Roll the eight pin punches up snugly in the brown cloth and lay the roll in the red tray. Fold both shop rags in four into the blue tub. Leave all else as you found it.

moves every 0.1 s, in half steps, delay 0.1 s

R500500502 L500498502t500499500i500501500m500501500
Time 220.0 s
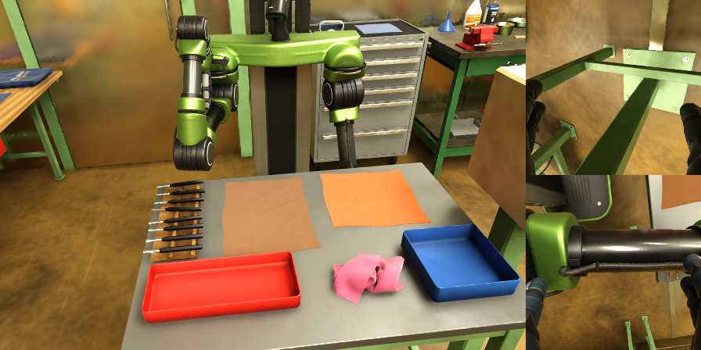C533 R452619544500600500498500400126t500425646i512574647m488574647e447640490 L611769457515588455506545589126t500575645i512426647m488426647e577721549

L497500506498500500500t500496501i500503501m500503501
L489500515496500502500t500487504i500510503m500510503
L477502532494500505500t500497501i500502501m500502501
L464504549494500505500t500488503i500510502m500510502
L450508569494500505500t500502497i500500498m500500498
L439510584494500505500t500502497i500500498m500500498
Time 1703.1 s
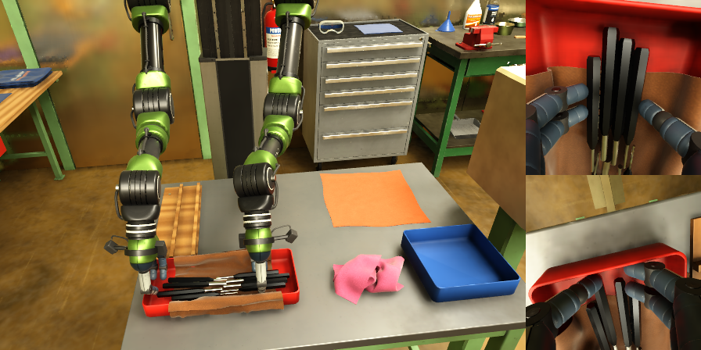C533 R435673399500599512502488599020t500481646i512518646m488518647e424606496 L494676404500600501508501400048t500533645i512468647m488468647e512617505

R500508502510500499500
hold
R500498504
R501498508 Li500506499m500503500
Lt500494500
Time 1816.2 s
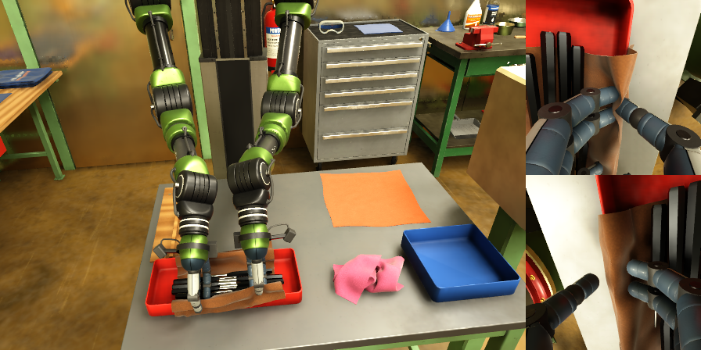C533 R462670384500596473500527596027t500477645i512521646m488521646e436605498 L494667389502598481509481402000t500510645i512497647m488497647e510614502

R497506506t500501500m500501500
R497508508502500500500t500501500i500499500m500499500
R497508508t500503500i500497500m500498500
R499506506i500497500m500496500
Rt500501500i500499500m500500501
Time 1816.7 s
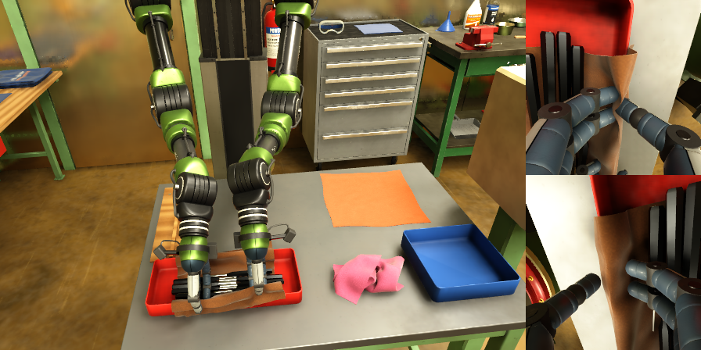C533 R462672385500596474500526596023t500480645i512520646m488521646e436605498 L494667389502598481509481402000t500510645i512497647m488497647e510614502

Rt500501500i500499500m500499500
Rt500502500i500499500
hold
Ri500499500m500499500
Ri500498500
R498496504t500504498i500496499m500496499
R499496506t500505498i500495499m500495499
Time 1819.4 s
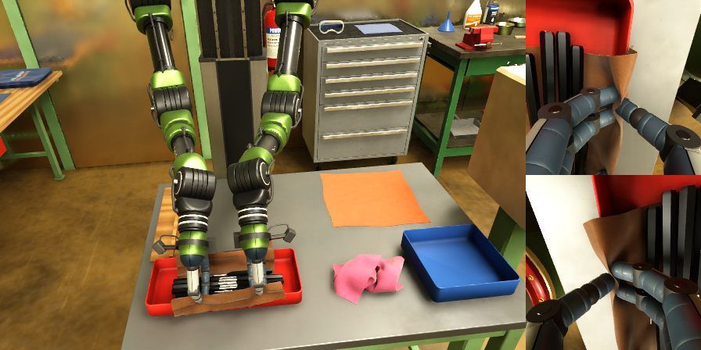C533 R462669386500597474500526597000t500493643i512507645m488509645e436607499 L494667389502598481509481402000t500510645i512497647m488497647e510614502

R499490508m500499500
R499492508t500501500
R499494506
hold
Ri500498500m500499500
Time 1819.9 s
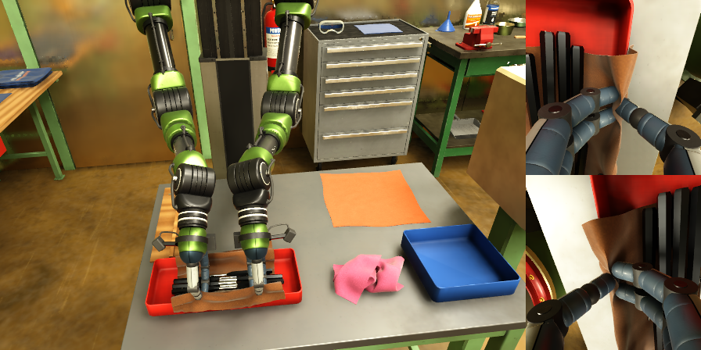C533 R462667386500597474500526597000t500493643i512507645m488508645e435608501 L494667389502598481509481402000t500510645i512497647m488497647e510614502

Rt500501500
hold
Rt500502500m500498500
R500496504502500500500t500504499i500497499m500497499 Lt500495498i500505498m500506498
Rt500508497i500493498m500494498 L500496504t500491496i500508496m500509496
R499496506504500502500t500508496i500492497m500493497 L499496506502500500500t500489495i500509495m500511495
R499496508t500508496 L499494508
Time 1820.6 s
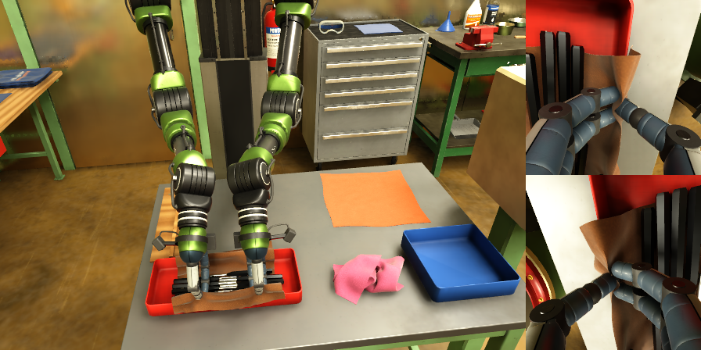C533 R462667387501597475500525597000t500494644i512507646m488507645e435608500 L494667389502598481509481402000t500509645i512497646m488498647e510614502

R497496510504500500500t500509496i500492497 L499492510504500502500
R497494514504500500500 L499490514
R497494516 L499490516
R498496518504500500500 L498490520502500500500
R498496520504500500500 L498490520504500500500
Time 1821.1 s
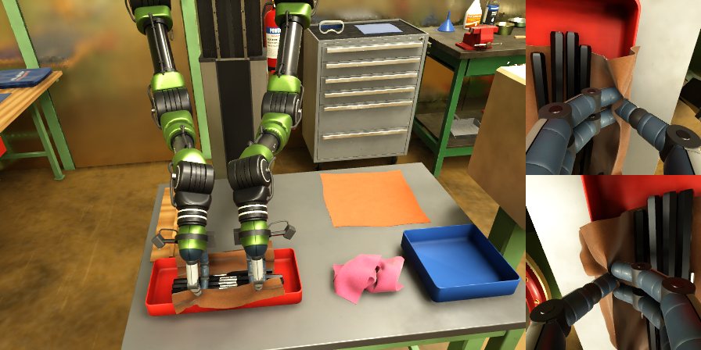C533 R462667389500597477499523597000t500495644i512507646m488506645e435609501 L493666391501599483509483402000t500509644i512498646m488498647e510615503

R496496520504500500500 L498490520
R496496520504500500500 L498490520504500500500
R496496520504500500500 L498492520
R498496518504500502500 L498494520504500500500
R498496518506500501500 L498496520
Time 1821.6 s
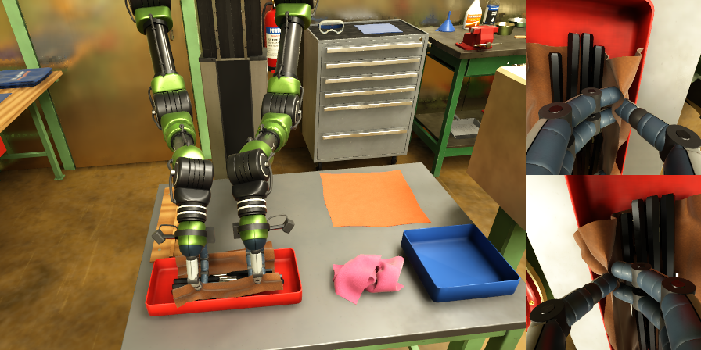C533 R461666392500598480500520598000t500495644i512507646m488506645e434611503 L493664395502599485509485402000t500509644i512498646m488498647e510617505

R497498516 L498498518504500502500
R497500516506500499500 L500500518506502501500
R497502516506500499500 L500500518
R497502516506500499500 L500502520506502499500
R497504516506500499500 L498504520506500499500
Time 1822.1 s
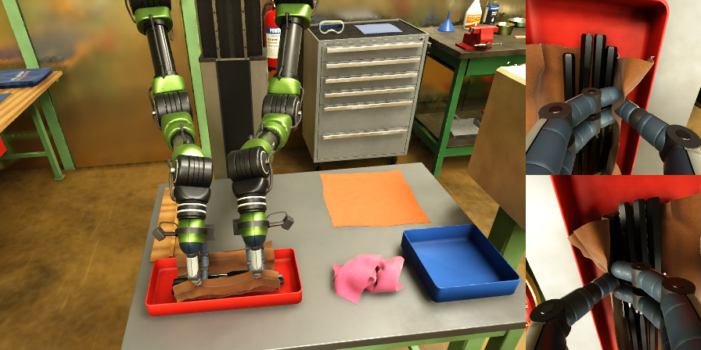C533 R461667395500599484499516599000t500495644i512507646m488506645e434612504 L493665398501599488508488401000t500509644i512498646m488498647e511618507

R497504516506500499500 L498506520506500499500
R497504516506500499500 L498506518
R497504514506500501500 L498506518504502502500
R497506514506500501500 L498506518506502501500
R497506514506500501500 L498508518
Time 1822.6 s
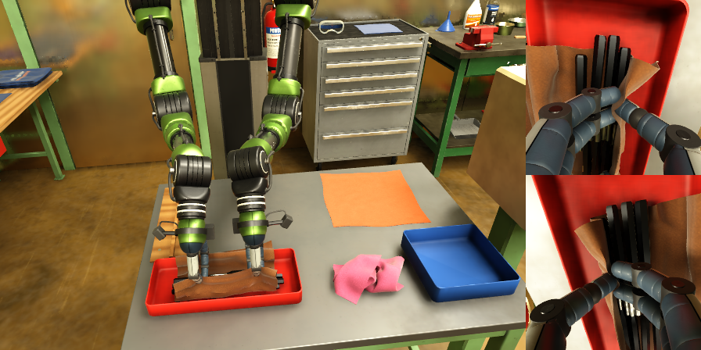C533 R460668398500599488499512599000t500495644i512507646m488506645e434613505 L492666402501600492508492401000t500509644i512498646m488498647e511619508

R497506514508500499500 L499508516506500499500
R497506512 L497508516
R497506510506500499500 L497508514504500500500
R497508510 L499510514504500500500
R499508512506500499500 L499512514504500502500
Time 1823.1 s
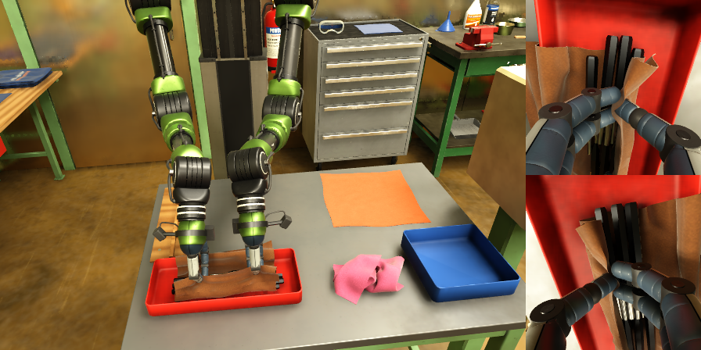C533 R460669400500600492499508600000t500495644i512507646m488506645e434613505 L492668405501600495508495400000t500509644i512498645m488498647e511620509

R499510512 L499514516504500502500
R499510512506500499500 L499514516504500502500
R499510510 L499512514504500500500
R497508508506500499500 L499510510504500500500
R499506506 L499508508504500500500
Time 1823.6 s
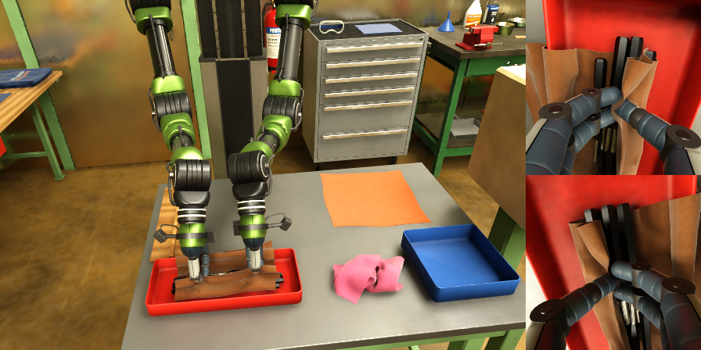C533 R460672402500600496499504600000t500495644i512507646m488506645e434613505 L492671407500600498508498400000t500509644i512498645m488498647e511621510

R499504506504500500500 L499506506
L498502504502500500500
R498498504502500502500
hold
hold
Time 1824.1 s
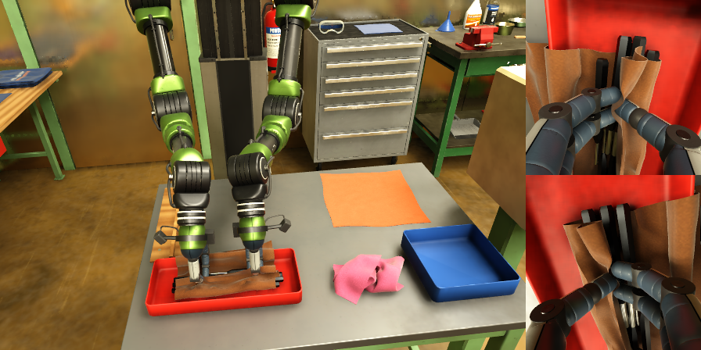C533 R460673402500600498499502600000t500495644i512507646m488506645e434612504 L491672408500600500507500400000t500509644i512498645m488498647e511620510

R500498502
hold
hold
hold
hold
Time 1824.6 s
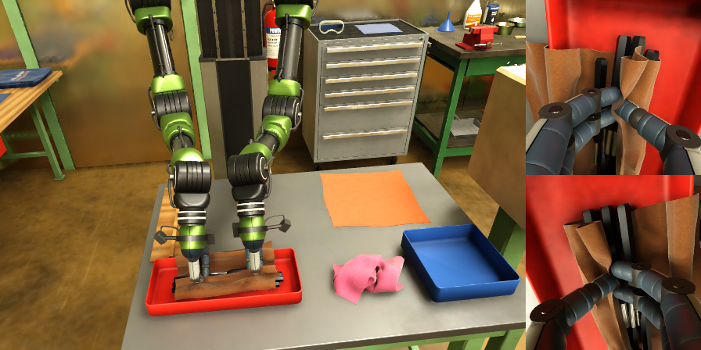C533 R460673402500600498499502600000t500495644i512507646m488506645e434612504 L491672408500600500507500400000t500509644i512498645m488498647e511620510

hold
hold
hold
R498498504502500500500t500506496i500493497m500495498 L500498504t500491496i500505497m500508496
R499496506t500500499i500499499m500500499 L502498504502500500500t500496498i500500499m500501498
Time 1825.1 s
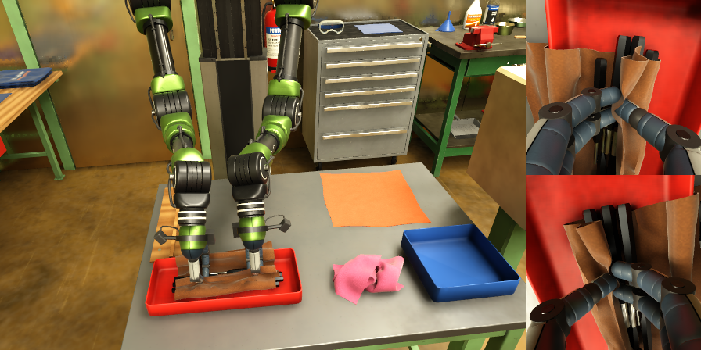C533 R460673402500600498499502600000t500495644i512507646m488506645e434612504 L491672408500600500507500400000t500509644i512498645m488498647e511620510

R499494508504500500500t500491501i500507500m500508501 L502496504t500506501i500489501m500489500
R499492508504500500500t500492502i500507501m500507502 L502494502504500500500t500503501i500491501m500491500
R499492508506500499500t500489502i500510501m500510502 L502492502504500502500t500509501i500487501m500486500
R499490506506500499500i500506501m500506501 L500492502504500502500t500504501i500494501m500493501
R498490504510500499500t500494500i500505500m500505500 L500490502508500501500t500506500i500493500m500493500
